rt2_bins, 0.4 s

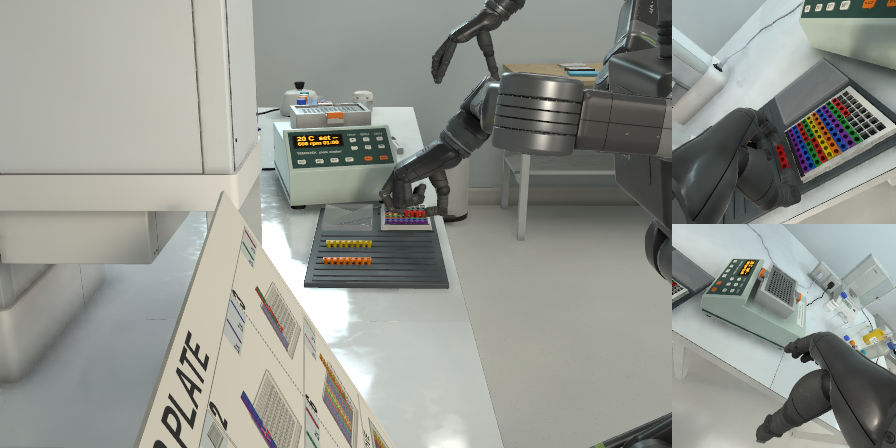R 344 -343 1060, 0 0 -100, 100 0 0, 96, tips 15 -12 123, 21 106 124, 4 106 125, -13 107 122, -28 104 102. L 469 52 883, 5 0 -100, -100 1 -5, 19, tips 16 -22 106, 17 -69 107, 6 -44 68, -10 -41 61, -21 -40 55. Base. Camera 538 1297 1280, 5 -95 -31, -100 -4 -1

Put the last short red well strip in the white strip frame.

0 128 128 128 128 128 128 0 128 128 128 128 128 128 128 128 128 128 128 128 128 128 128 124 68 127 128 123 128 211 128 128 128 128 128 128 128 128 128 128 128 128 128 128 128 128 128 128
